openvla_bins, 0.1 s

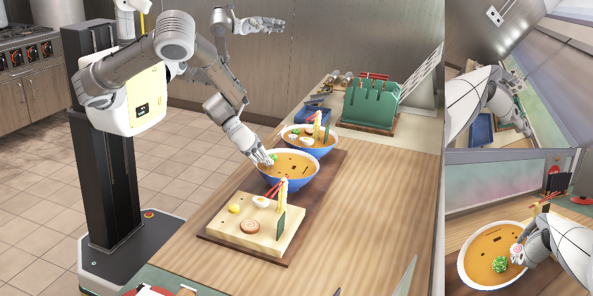R 145 36 1354, 60 63 50, 26 44 -86, 16, tips 15 29 135, 16 73 136, 7 48 68, -11 47 60. L 217 -502 1734, 83 34 -45, -56 40 -73, 104, tips 9 10 133, 25 -112 135, 6 -113 135, -11 -113 131. Base. Camera 762, 0 -89 -46

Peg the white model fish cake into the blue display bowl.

128 130 129 128 128 128 1 128 128 128 128 128 128 128 128 128 128 128 128 128 128 128 128 128 128 255 128 128 128 128 128 128 128 128 128 128 128 128 128 128 128
